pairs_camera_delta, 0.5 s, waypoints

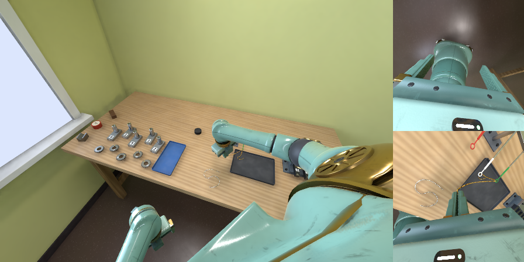R 148 121 775, 22 60 77, 79 -57 22, 3. L -145 412 571, 0 73 68, 81 -40 43, 110. Head -36 43. Camera 736, 0 -73 -68

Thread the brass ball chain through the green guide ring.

R: position x=+10 y=+57 z=+59 rotation rx=+2.1 ry=+1.1 rz=-1.3 grip=+3 | L: position x=+0 y=+0 z=+0
